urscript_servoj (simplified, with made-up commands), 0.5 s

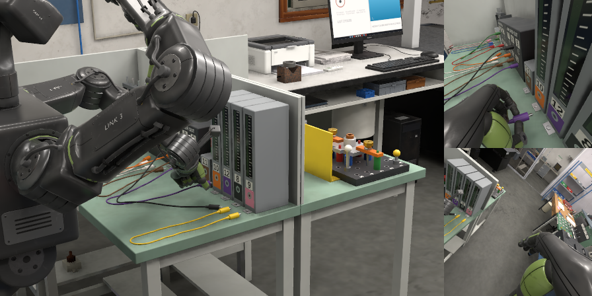R joints 142 49 -77 120 111 -105 75, 302 -167 440, 0 0 -100, 100 0 0, 96, tips 15 -12 123, 21 106 124, 4 106 125, -13 107 122, -28 104 102. L joints 92 30 -119 92 -130 89 -10, 582 249 42, 50 1 -87, -4 -100 -3, 1, tips 18 -35 106, 18 -58 108, 6 -44 64, -10 -41 57, -22 -41 52. Torso joints 378. Base. Camera -252 -1227 710, 49 81 -31, 85 -53 -3
right: servoj([2.4790, 0.8625, -1.3520, 2.0978, 1.9392, -1.8373, 1.3037])
right: rq_move(0)
right: set_thumb([0.015, -0.012, 0.123])
right: set_index([0.021, 0.106, 0.124])
right: set_middle([0.004, 0.106, 0.125])
right: set_ring([-0.013, 0.107, 0.122])
right: set_little([-0.028, 0.104, 0.102])
left: servoj([1.6065, 0.5199, -2.0709, 1.5980, -2.2745, 1.5489, -0.1779])
left: rq_move(252)
left: set_thumb([0.018, -0.035, 0.106])
left: set_index([0.018, -0.058, 0.108])
left: set_middle([0.006, -0.044, 0.064])
left: set_ring([-0.010, -0.041, 0.057])
left: set_little([-0.022, -0.041, 0.052])
set_torso([0.378])
set_base([0.000, 0.000, 0.0000])

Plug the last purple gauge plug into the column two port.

right: servoj([2.4806, 0.8633, -1.3509, 2.0982, 1.9412, -1.8382, 1.3046])
left: servoj([1.5734, 0.4320, -2.0394, 1.4518, -2.2314, 1.5316, -0.2145])
left: rq_move(255)
left: set_thumb([0.018, -0.040, 0.104])
left: set_index([0.019, -0.053, 0.105])
left: set_middle([0.006, -0.045, 0.063])
left: set_ring([-0.011, -0.042, 0.057])
left: set_little([-0.022, -0.042, 0.051])
set_base([0.000, 0.000, -0.0004])
